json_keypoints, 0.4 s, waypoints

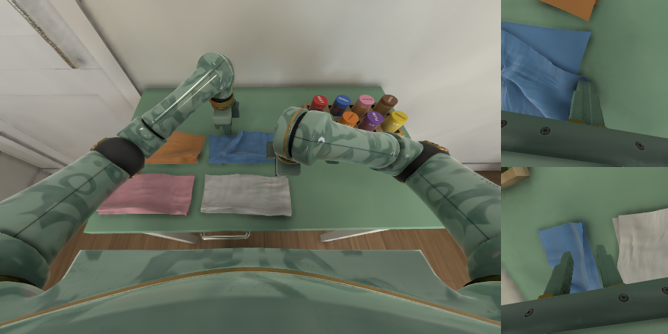R 400 -80 892, 39 -1 -92, -92 0 -39, 33. L 540 77 834, 1 0 -100, 100 0 1, 0. Base. Head 0 62. Camera 160 0 1284, 47 0 -88, 0 -100 0
{"right": {"points": [353.0, -78.7, 1002.7, 424.6, -79.7, 902.8, 376.0, -79.9, 882.0]}, "left": {"points": [539.3, 77.8, 953.9, 550.2, 77.4, 834.0, 530.2, 77.3, 833.9]}, "base": [0.0, 0.0, 0.000], "head": [-0.001, 1.081]}

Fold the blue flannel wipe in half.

{"right": {"points": [353.3, -78.5, 1002.7, 424.8, -79.5, 902.7, 376.2, -79.7, 881.9]}, "left": {"points": [539.4, 93.1, 950.4, 549.8, 93.1, 830.4, 529.8, 93.1, 830.3]}, "base": [0.0, 0.1, 0.000]}
